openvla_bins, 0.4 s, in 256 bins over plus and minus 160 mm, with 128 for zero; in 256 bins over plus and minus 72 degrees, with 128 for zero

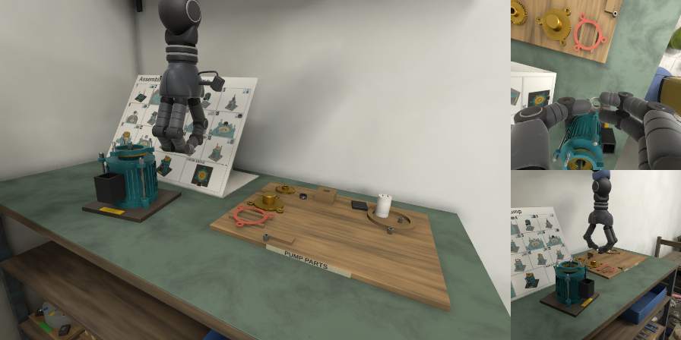R -150 -42 556, -4 95 31, -29 28 -91, 11, tips 0 -18 158, 15 15 160, -15 15 160. Base. Camera 303, 4 -95 -30

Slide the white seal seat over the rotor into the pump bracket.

53 89 154 127 127 128 12 128 128 128 128 128 128 128 128 128 128 128 128
